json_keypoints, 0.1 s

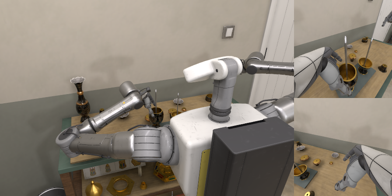R 544 -330 1027, -1 50 -87, 100 2 0, 55, tips 11 2 135, 16 99 136, 7 47 80, -11 44 71. L 535 73 945, -17 -47 -87, -94 34 0, 66, tips 10 5 134, 16 -107 135, 7 -47 79, -11 -43 71. Base. Camera -466 381 1593, 85 -23 -48, -27 -96 -3
{"right": {"points": [544.8, -390.5, 1130.6, 506.3, -331.2, 1026.7, 580.8, -329.6, 1026.7], "thumb": [10.6, 2.0, 134.5], "index": [16.4, 98.6, 136.1], "middle": [6.9, 47.0, 79.6], "ring": [-10.6, 43.7, 70.8]}, "left": {"points": [554.8, 129.4, 1049.1, 494.3, 88.0, 944.9, 574.8, 58.7, 945.0], "thumb": [9.5, 4.9, 133.7], "index": [16.1, -106.7, 135.5], "middle": [6.8, -47.2, 79.5], "ring": [-10.6, -43.5, 70.7]}, "base": [0.0, 0.0, 0.000]}

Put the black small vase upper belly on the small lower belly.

{"right": {"points": [580.3, -408.2, 1108.2, 542.0, -350.3, 1004.5, 610.9, -346.1, 1004.3], "thumb": [10.5, 9.6, 134.4], "index": [16.4, 91.9, 136.0], "middle": [6.4, 47.0, 78.8], "ring": [-10.6, 43.1, 70.0]}, "left": {"points": [561.5, 151.1, 1084.1, 501.2, 109.2, 980.0, 582.0, 80.6, 980.0], "thumb": [9.4, 4.8, 133.7], "index": [16.4, -107.4, 135.4], "middle": [6.8, -47.2, 80.0], "ring": [-10.6, -43.2, 71.3]}}
